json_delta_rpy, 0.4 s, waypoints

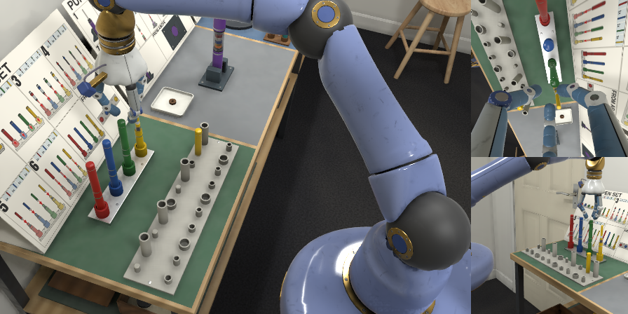R 613 -135 196, 1 0 -100, 77 -64 0, 27, tips 0 -22 147, 19 10 147, -18 11 146. Base. Camera 257 420 801, 15 -64 -75, -95 -31 7

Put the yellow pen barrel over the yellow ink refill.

{"arm": {"position": {"x": -46.5, "y": -42.0, "z": -19.2}, "rotation": {"roll": 0.0, "pitch": 0.3, "yaw": 54.5}, "thumb": {"thumb_x": 0.0, "thumb_y": -0.1, "thumb_z": 0.0}, "index": {"index_x": 0.1, "index_y": 0.1, "index_z": 0.0}, "middle": {"middle_x": -0.3, "middle_y": 0.4, "middle_z": 0.0}}, "base": {"forward": -0.1, "left": 0.4, "turn_left": 0.0}}
